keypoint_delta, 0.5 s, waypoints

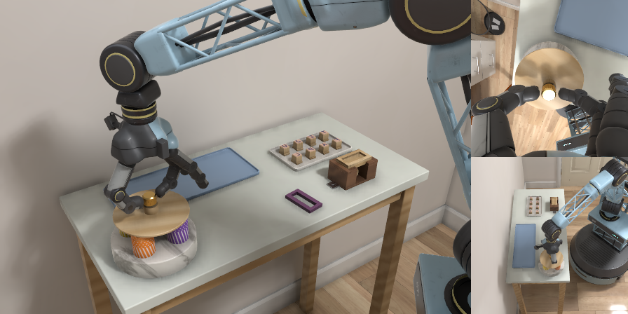R -168 554 759, 0 100 0, 70 0 72, 32, tips 0 -29 157, 30 113 166, 0 26 159, -30 109 169. Camera 676, 0 52 86, 100 1 0

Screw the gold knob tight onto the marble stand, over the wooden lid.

R500500499541500491460499511t500501501i500511491m500500500r500516488
